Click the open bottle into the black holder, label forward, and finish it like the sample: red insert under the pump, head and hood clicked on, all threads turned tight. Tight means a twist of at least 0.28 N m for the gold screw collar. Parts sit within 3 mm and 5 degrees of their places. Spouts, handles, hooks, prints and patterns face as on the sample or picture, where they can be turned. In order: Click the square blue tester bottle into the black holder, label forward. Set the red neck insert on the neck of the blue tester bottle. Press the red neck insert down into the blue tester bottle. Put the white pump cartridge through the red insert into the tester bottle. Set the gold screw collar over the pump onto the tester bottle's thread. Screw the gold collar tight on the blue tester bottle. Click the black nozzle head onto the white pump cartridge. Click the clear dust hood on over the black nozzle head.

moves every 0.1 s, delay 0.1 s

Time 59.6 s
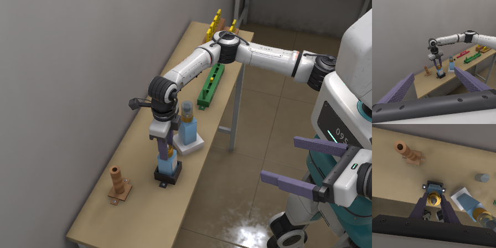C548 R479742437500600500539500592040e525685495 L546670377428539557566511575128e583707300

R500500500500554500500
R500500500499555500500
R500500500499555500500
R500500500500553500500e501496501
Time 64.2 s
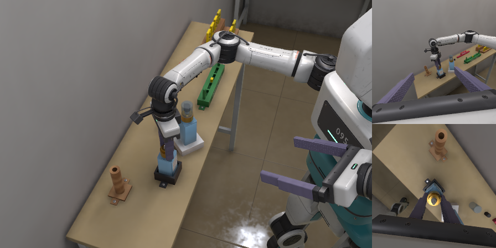C548 R480742437500600500464500593040e525685496 L546670377428539557566511575128e583707300

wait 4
R500498500500509500500
R500499500500520500500
R500499500500532500500
R500499500500542500500
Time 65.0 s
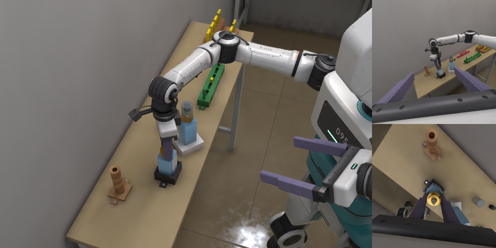C548 R480742437500600500491500600040e525685496 L546670377428539558566511575128e583707300

R499499500500547500500
R500499500500548500500
R500499501500548500500
R500499501500547500500
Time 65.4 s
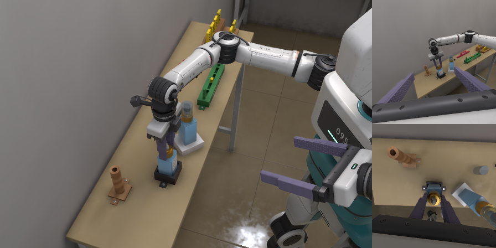C548 R480742437500600500559500581040e525685495 L546670377428539558566511575128e583707300

R500499501500548500500
R500499501500546500500
R500499501500538500500e501496501
R500499501500528500500
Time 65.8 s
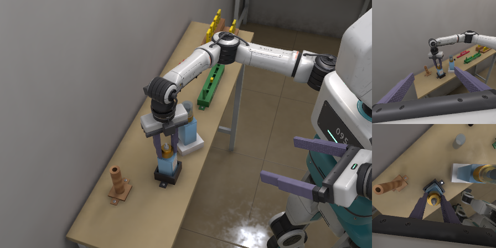C548 R479742437500600501596500529040e525685495 L546670377428539557566511575128e583707300

R500499500500520500500
R500499499500514500500
R500499500500508500500
R500499500
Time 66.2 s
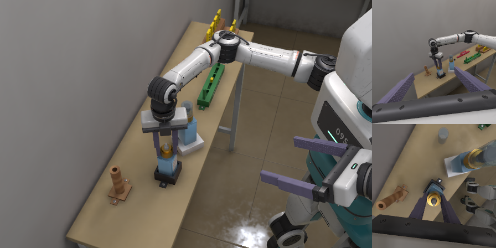C548 R480742437500600501600500509040e525684495 L546670377428539557566511575128e583707300

hold
hold
R500499500500509500500
R500499500500515500500
R500499500500512500500
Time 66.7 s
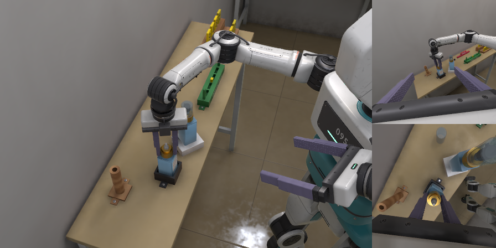C548 R479742437500600501600500501040e525684495 L546670377428539558566511575128e583707300

hold
hold
R500499500500514500500
R500499500500525500500
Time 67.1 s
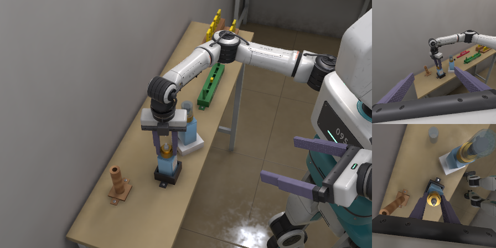C548 R480742437500600501600500494040e525684495 L546670377428539558566511575128e583707300

R500500499500519500500
hold
hold
hold
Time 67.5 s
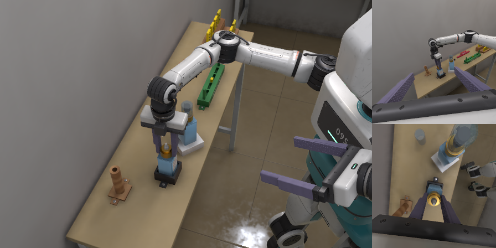C548 R480742437500600501596500471040e525684495 L546670377428539558566511575128e583707300

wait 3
R500501500
hold
hold
R500501500499501500513
hold
R500501500500501500500
hold
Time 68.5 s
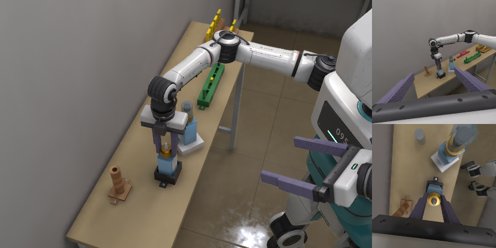C548 R480742437500600500596500471040e525684495 L546670377428539557566511575128e583707300

hold
hold
hold
hold
R500500500500496500500
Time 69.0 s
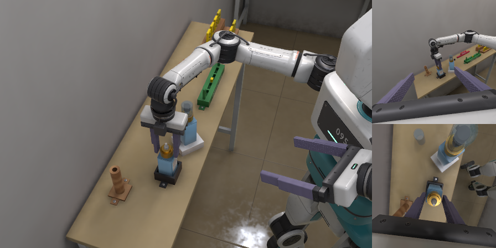C548 R480742437500600500596500470053e525684495 L546670377428539557566511575128e583707300

R500500500500488500500
R500500500500479500500
R500500500500470500500
R500500500500468500500
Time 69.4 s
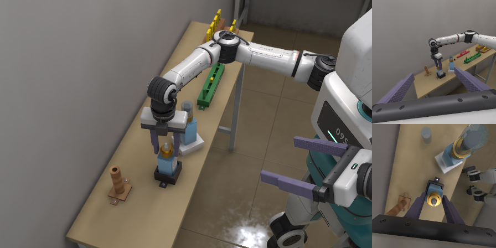C548 R480742437500600500599500487053e525685495 L546670377428539557566511575128e583707300

R500500499500474501500
R500500499500484501500
R500499500500493500500
hold
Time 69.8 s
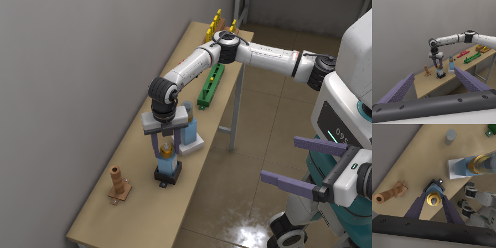C548 R480742437499600501597500525053e525685495 L546670377428539558566511575128e583707300

hold
hold
R500500500500501500484
hold
R500500500500500500500
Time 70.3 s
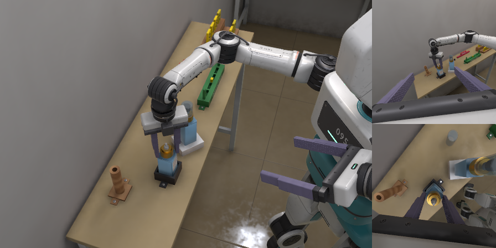C548 R480742437500600501596500527053e525685495 L546670377428539558566511575128e583707300

hold
hold
hold
hold
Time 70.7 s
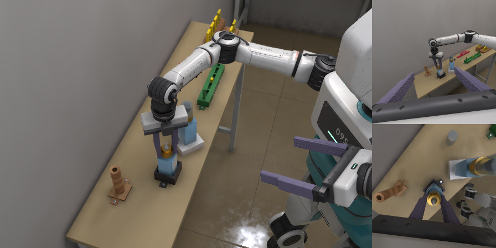C548 R479742437500600501596500527040e525685495 L546670377428539558566511575128e583707300

R500500500500500500497
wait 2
R500500500500511500500
R500500500500520500500
R500500501500516500500
R500500501500507500505
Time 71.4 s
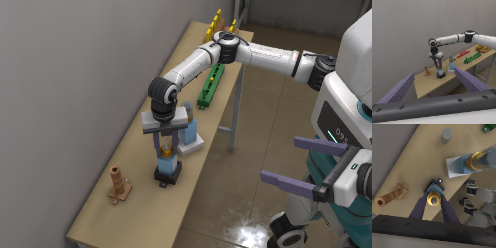C548 R480742437500600501599500511041e525685495 L546670377428539557566511575128e583707300

hold
hold
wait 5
R500500500500513500500
R500500500500522500500
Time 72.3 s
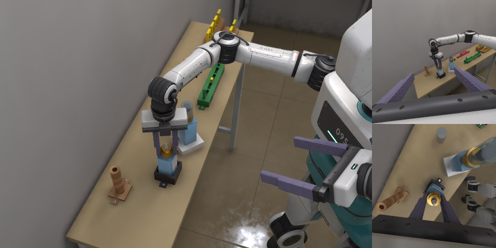C548 R479742437500600501600500506040e525685495 L546670377428539558566511575128e583707300

R500500500500516500500
R500500500500506500500
hold
hold
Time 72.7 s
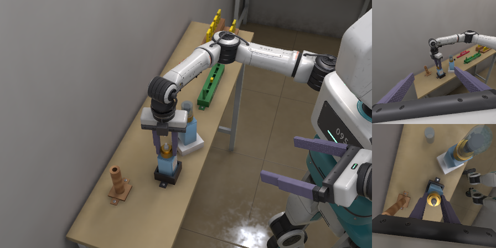C548 R480742437500600501599500488040e525685495 L546670377428539558566511575128e583707300

R500500499500510500500
R500500499500517500500
R500500500500513500500
hold
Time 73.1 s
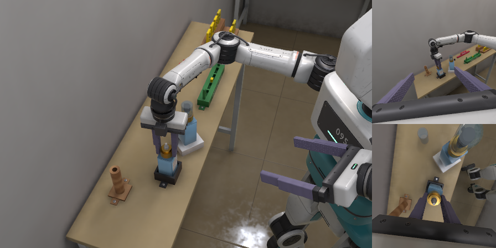C548 R479742437500600501596500474040e525685495 L546670377428539557566511575128e583707300

hold
R500500501500501500521
R500500501500500500500
hold
hold
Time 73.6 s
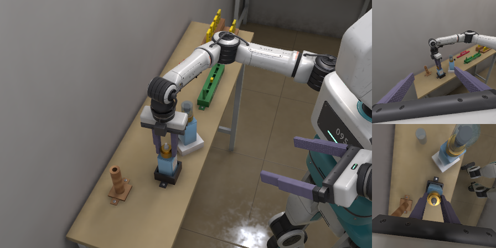C548 R480742437500600501596500473057e525685495 L546670377428539558566511575128e583707300

hold
R500500499
hold
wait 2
R500492500
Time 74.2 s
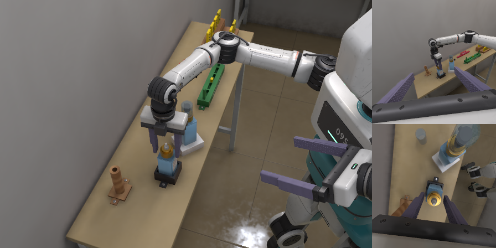C548 R479742437500600501596500473061e525685495 L546670377428539558566511575128e583707300

R500484500
R500474500
R500470502500498500500
R498476509502493500500
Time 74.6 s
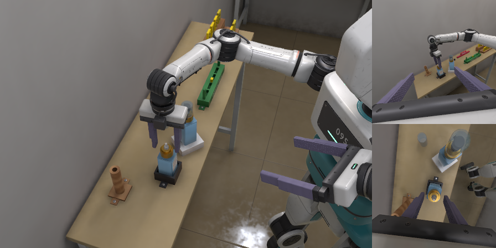C548 R479734437500600500596500473061e525682494 L546670377428539557566511575128e583707300

R496486517504487499500
R493497528506478499500
R490505537507470500500e505497514
R488509544509465501500
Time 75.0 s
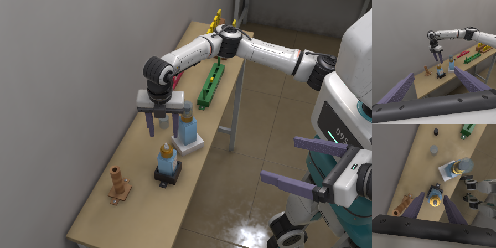C548 R477729446500600507600500499061e526679495 L546670377428539558566511575128e583707300

R487509547509461503500
R487510547509460504500
R488511546509461505500
R490512545508461506500
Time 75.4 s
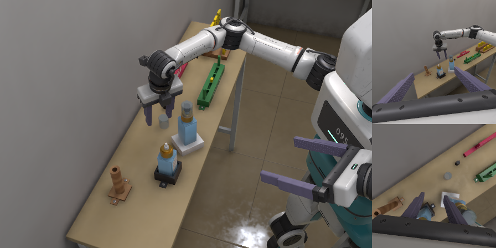C548 R472733467488598517584501554061e531680506 L546670377428539558566511575128e583707300

R492513544507461507500
R495514542506461508500
R497515540505460509500
R500516539503460510500
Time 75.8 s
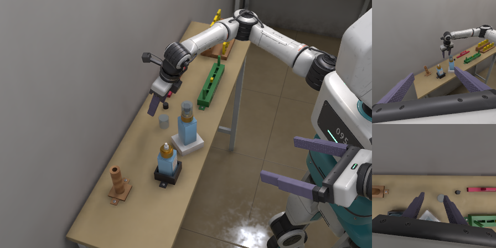C548 R469740488465593512532500595061e548686529 L546670377428539558566511574128e583707300

R503517537501461510500
R506517535500463509500
R508518532499464509500
R509517529498466508500
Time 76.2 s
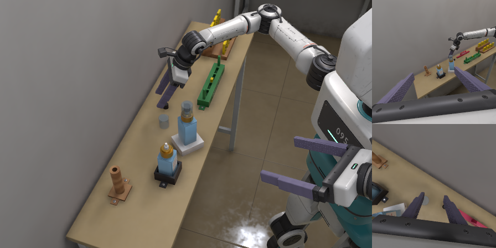C548 R471747501453588491482501598061e566690541 L546670377428539558566511574128e583707300

R509515527497469507500
R509514525497471506500e518503505
R510515524497472506500e508504501
R511514523496472506500e498503498
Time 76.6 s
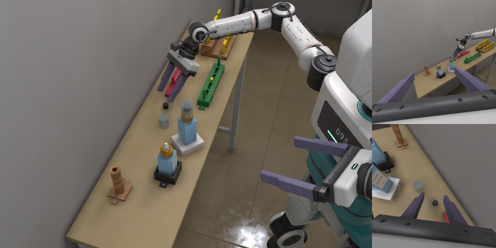C548 R476755515455581462436501577061e580692546 L546670377428539558566511575128e583707300

R509510519496477505500
R506507513497483503500
R504504506499490502500
R501501501
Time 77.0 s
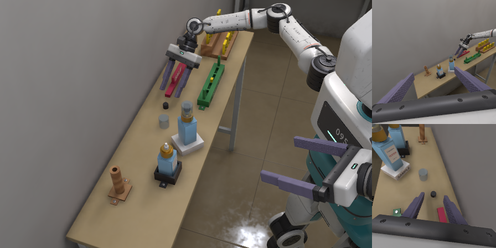C548 R479758521463577448419500559061e577692545 L546670377428539558566511575128e583707300

hold
hold
R497506495500500499487
R494513491
